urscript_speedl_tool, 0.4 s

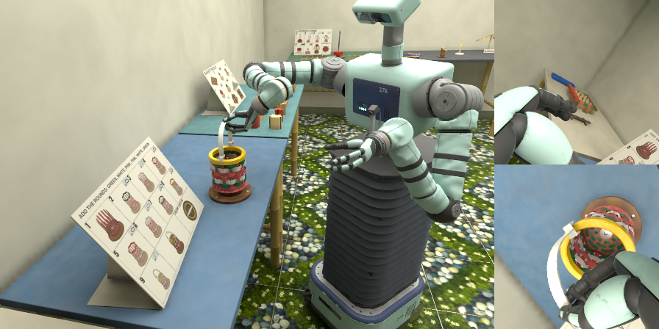R -87 369 1031, -100 5 7, 5 100 3, 0, tips 13 33 104, 17 45 105, 3 45 105. L 185 346 705, -99 15 6, 7 3 100, 81, tips 13 10 103, 18 -89 104, 3 -89 105. Base. Camera 641, -2 46 89, 100 5 0

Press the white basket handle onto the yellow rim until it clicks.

speedl(in_tool([-0.002, 0.032, 0.000, 0.00, 0.00, 0.00]), a=5) # right
rq_move(255) # right
set_thumb([0.000, 0.000, 0.000]) # right
set_index([0.000, 0.000, 0.000]) # right
set_middle([0.000, 0.000, 0.000]) # right
speedl(in_tool([0.000, 0.000, 0.000, 0.00, 0.00, 0.00]), a=5) # left
rq_move(0) # left
set_thumb([0.000, 0.000, 0.000]) # left
set_index([0.000, 0.000, 0.000]) # left
set_middle([0.000, 0.000, 0.000]) # left
set_base([0.000, 0.000, 0.000])
